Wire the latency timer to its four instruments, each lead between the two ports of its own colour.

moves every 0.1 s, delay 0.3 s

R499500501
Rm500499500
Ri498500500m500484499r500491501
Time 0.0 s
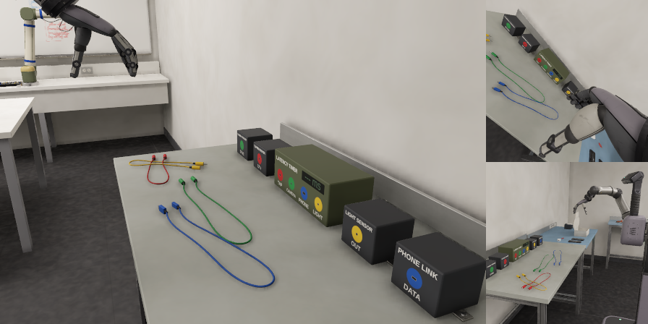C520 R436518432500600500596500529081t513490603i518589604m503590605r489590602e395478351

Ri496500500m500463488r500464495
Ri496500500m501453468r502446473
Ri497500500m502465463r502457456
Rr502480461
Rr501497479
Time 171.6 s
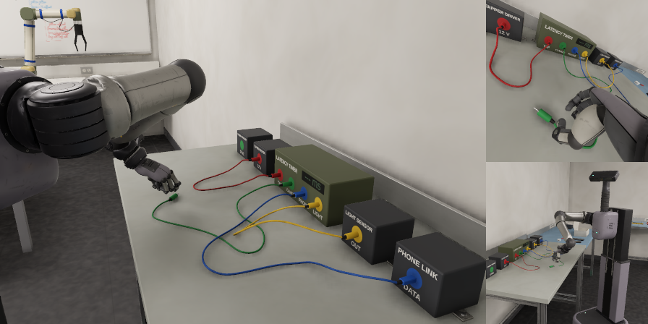C520 R447608498513594533592500462010t515524590i515555592m505537562r492533556e468527456

R500514501
R500512500
R499508500
R499504499
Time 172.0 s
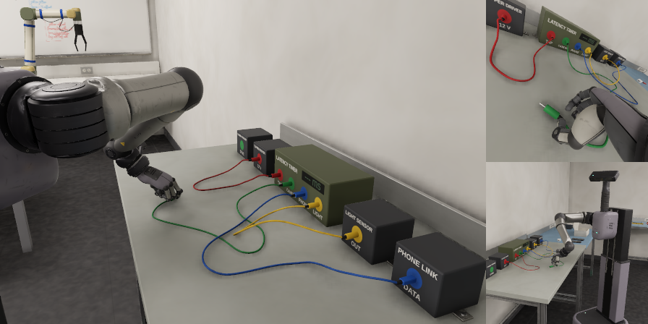C520 R447613499513594533592500461010t515524590i515555592m505537562r492533556e467531457

hold
Rt500504500i500496500
Rt500505500i501495500
hold
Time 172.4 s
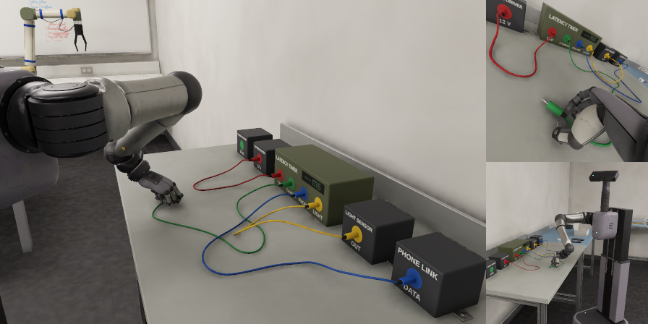C520 R448615499514594533592500461010t515524590i515555592m505537562r492533556e466532457

Ri501495500
Ri500495500
Rt500501500i500495500
Rt499502500i500495500
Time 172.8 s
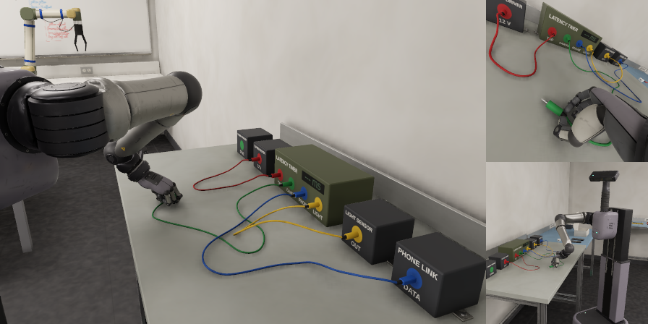C520 R448616499514594533592500461003t515528590i516550592m505537562r492533556e466532457

Rt500504500i501495500
Rt500500499i500499500
Rt501505498i501495497m500500499r500500499
Rt501509495i502491494m500500497r500500497
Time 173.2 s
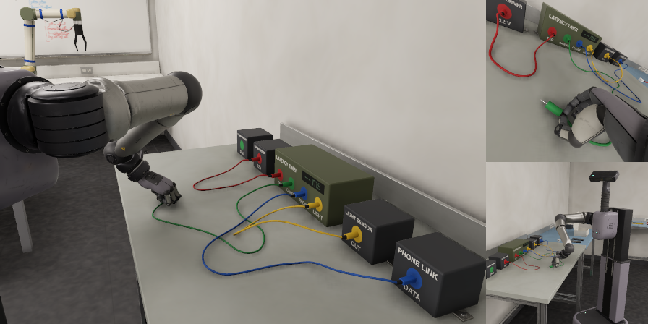C520 R448615499514594533592500461000t514529591i516545592m506536562r492533556e466532457

Rt501512494i502489493
R499498500m500500497
R499492500m500500497r500500498
R499484500r500500498
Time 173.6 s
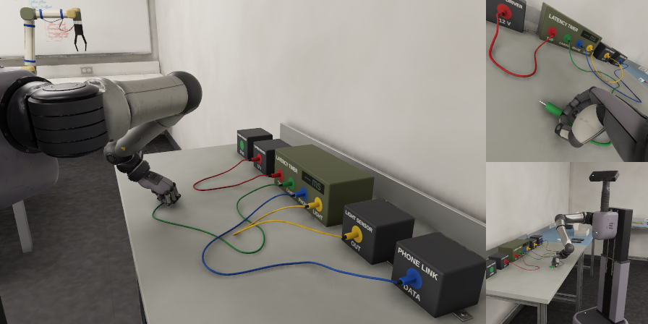C520 R448616499513594533592500461000t514530590i516544592m506537560r492533553e466532457

R500476500m500500497r500500498
R500469499r500500498
R500460499
R499454499m500500498r500500498
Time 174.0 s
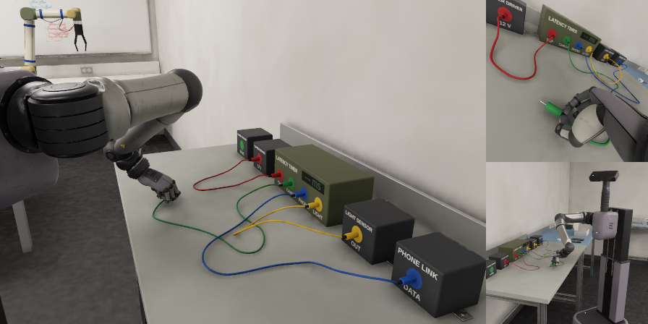C520 R447612499513594533592500461000t515530590i516544592m506537557r492533551e467530456

R499456500
R499464500
R499478500m500501499r500501499
hold
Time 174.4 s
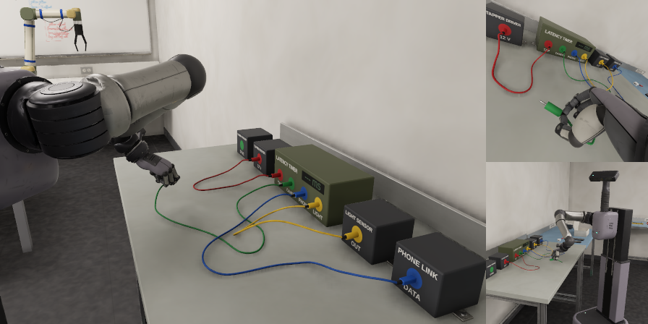C520 R448598499513593533592500461000t515530590i516544592m506537554r492534549e469521454

hold
hold
R500499499r500501499
hold
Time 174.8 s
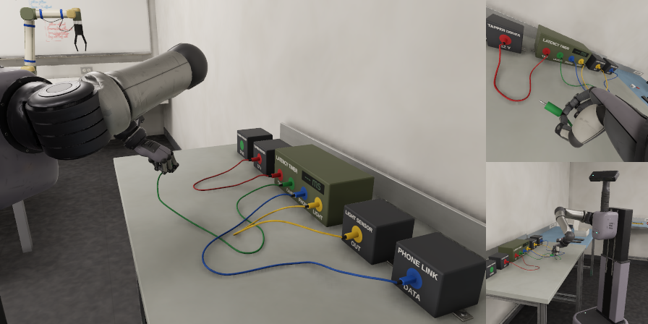C520 R447593499513594533592500461000t514530590i516544592m506538553r492534548e470518453

hold
B503501500
R499499500 B512504500
B524508500
B536512500
B546515500
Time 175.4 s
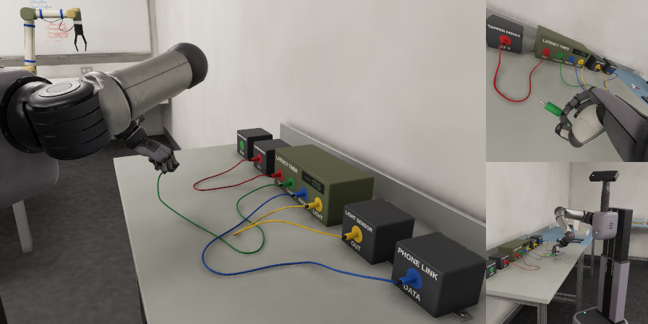C520 R448593500514593533592500461000t514530590i516544592m506538553r492535547e470518455

B554518500
B559519500
B560520500
B558519500
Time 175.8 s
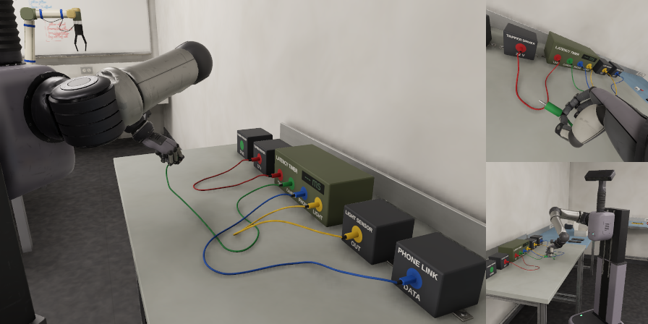C520 R450593521513593533592500461000t514530590i516544592m506538553r492535547e472518475

B554518500
B547516500
B538513500
B527509500
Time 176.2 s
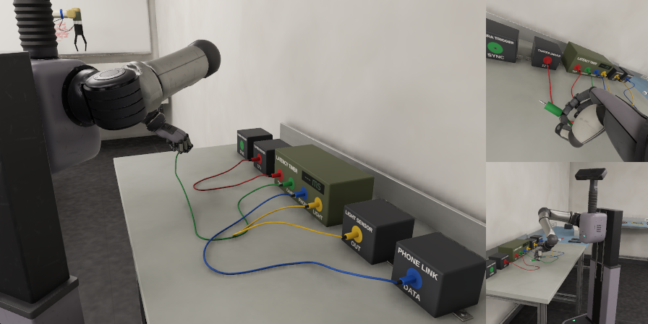C520 R453593548513594533592500461000t514530590i516544592m506538553r492535547e475518501

B515505500
hold
hold
hold
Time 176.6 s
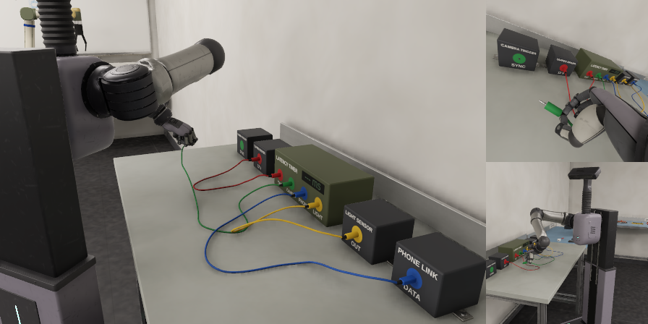C520 R454593561514594532592500461000t514530590i516544592m506538553r492535547e476518514

hold
hold
hold
hold
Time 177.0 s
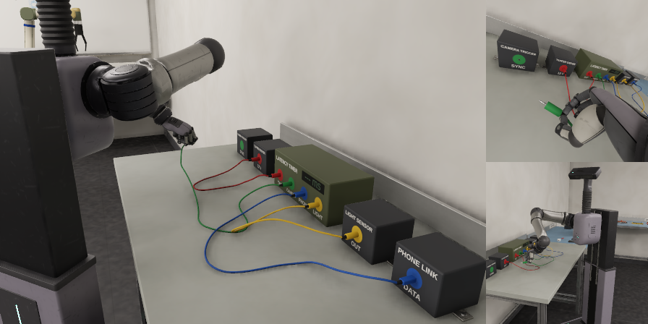C520 R454593560514593533592500461000t514530590i516544592m506538553r492535547e476518514

hold
R501499502500503502500
R504500506501506505500
R508501512502511510500
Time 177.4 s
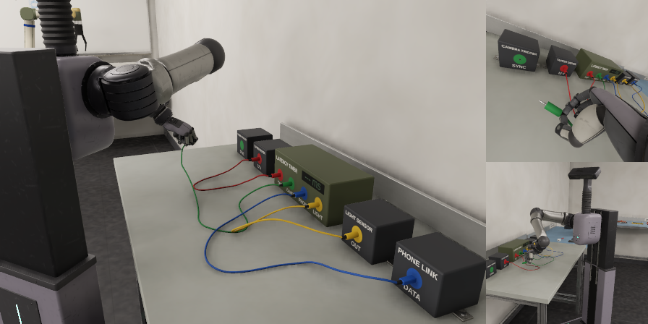C520 R454593560513594533592500461000t514530590i516544592m506538553r492535547e476518514

R511501517503515514500
R515502522505519518500
R517502524507522520500
R518502526509525520500
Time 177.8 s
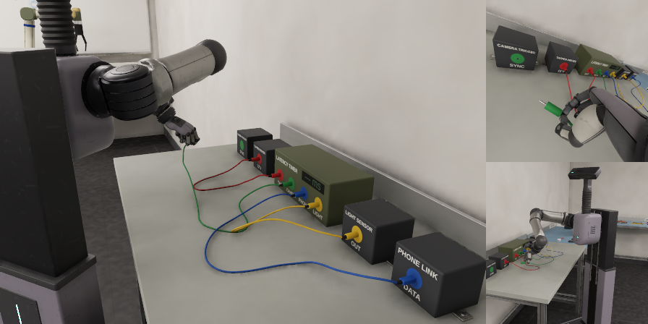C520 R456593564508594533587509452000t514530590i516544592m506538553r492535547e478519513

R518502526511526520500
R518503526513527519500
R518503526516527519500
R518503526518527517500
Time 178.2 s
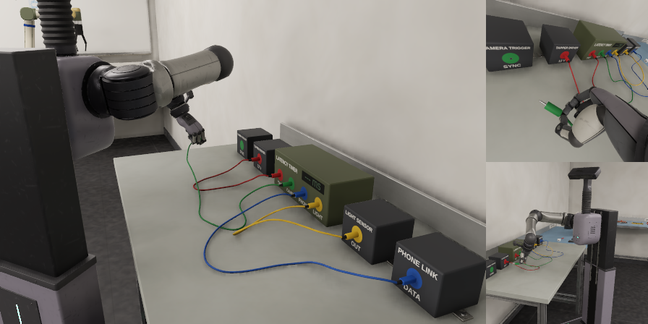C520 R461594572497591540568531433000t514530590i516544592m506538553r492535547e483523511

R517504525518527515500
R518506525518526513500
R518511523517523510500
R520516519513517507500
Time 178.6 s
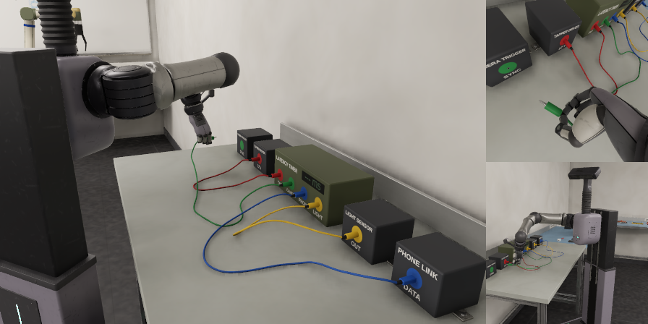C520 R467595581495581558537555425000t514530590i516544592m506538553r492535547e486527508

R521522515508511504500
R520523511
R518522508
R515515506
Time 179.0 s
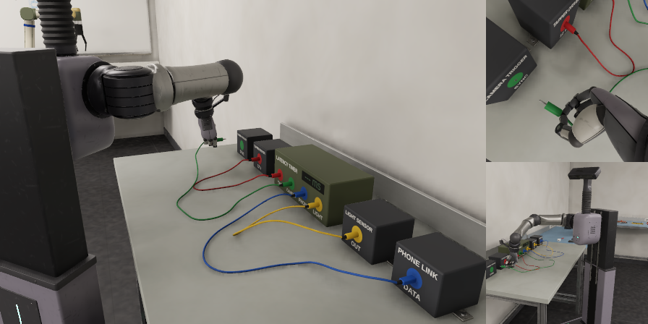C520 R474600589501571570515569429000t514530590i516544592m506538553r492535547e488532507

R513508504
R508503502
R504500501
hold
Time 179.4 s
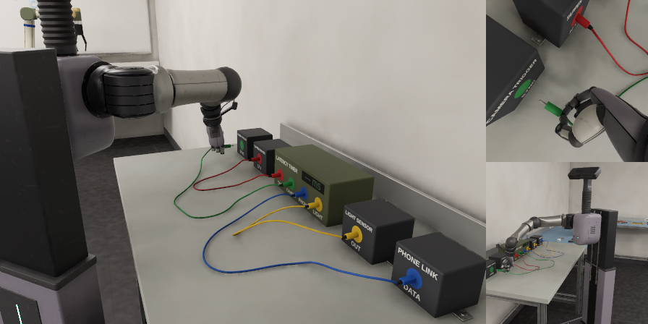C520 R480606591502571571513570430000t514530590i516544592m506538553r492535547e487536508

hold
hold
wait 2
R503499501
R507498502501501499500
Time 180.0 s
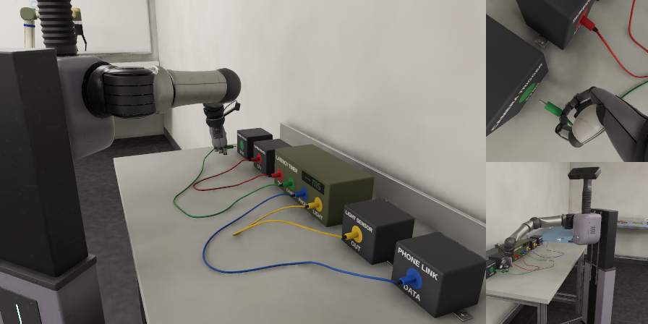C520 R481606592502571571513570430000t514530590i516544592m506538553r492535547e486536508

R510498503
R510498503
R510499503
R508499503
R507499503
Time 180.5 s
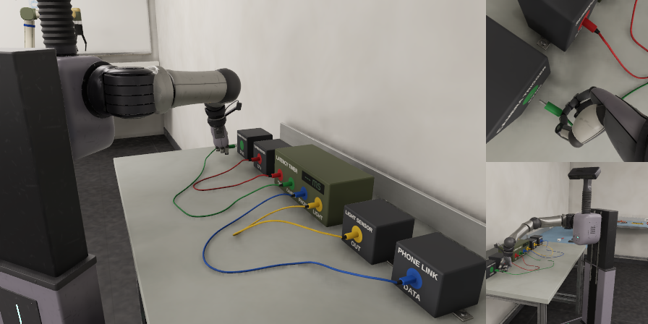C520 R484606592503570571513570430000t514530590i516544592m506538553r492535547e486536508

R506499503
hold
R503499501
R502499500
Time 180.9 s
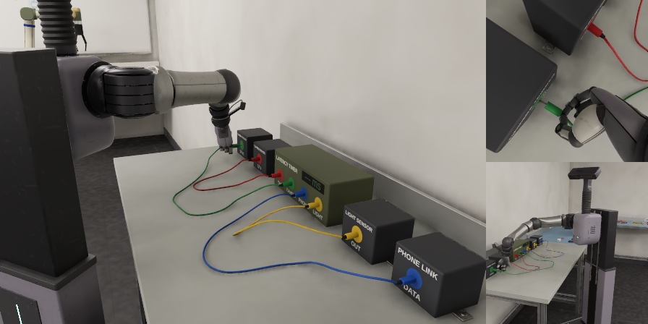C520 R487606593503570571513570430000t514530590i516544592m506538553r492535547e486537509

hold
hold
R504499501500499500500
R507499502500498501500
R509499502
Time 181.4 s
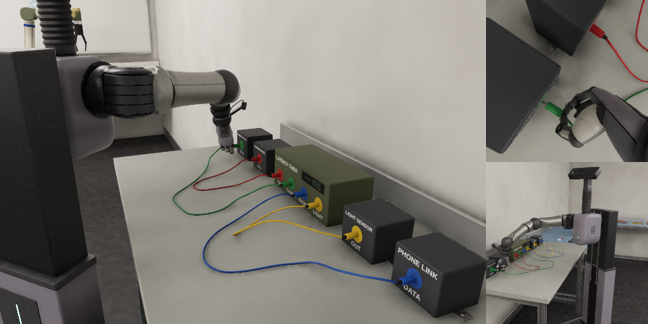C520 R487606594503570571513570430000t514531590i516544592m506538553r492535547e485537509

R511499503500499501500
R512499503
R512498504
R513498504
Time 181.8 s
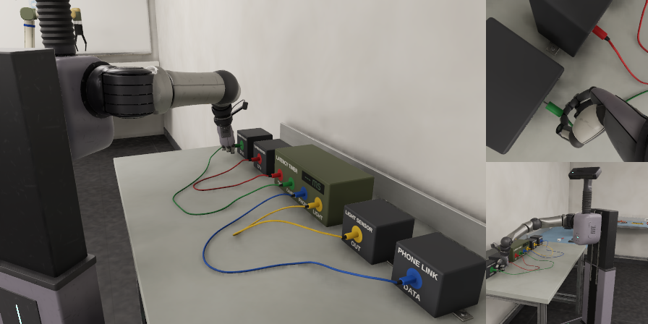C520 R488606594501570571514570430000t513531590i516544592m506538553r492535547e485538509

R515498504
R515499503
hold
R511499501
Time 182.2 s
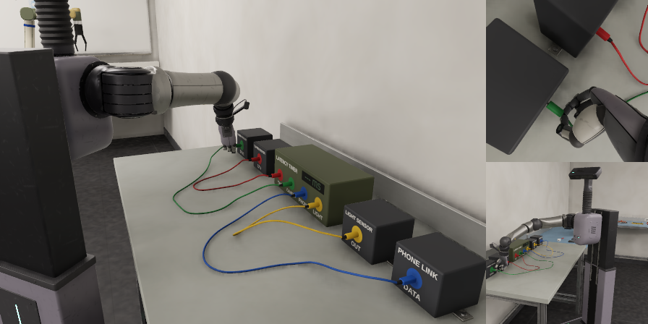C520 R489606595500571571514570430000t513531590i516544592m506538553r492535547e484538510

R508499500
R504499498
R502499498
R502499498
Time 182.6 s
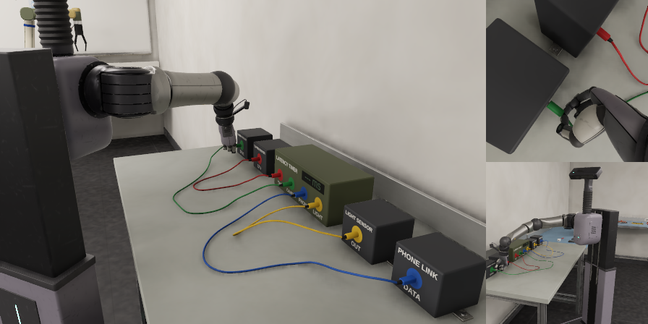C520 R489606595500570571514570430000t513531590i516544592m506538553r492535547e484538510

hold
R502499499
hold
hold
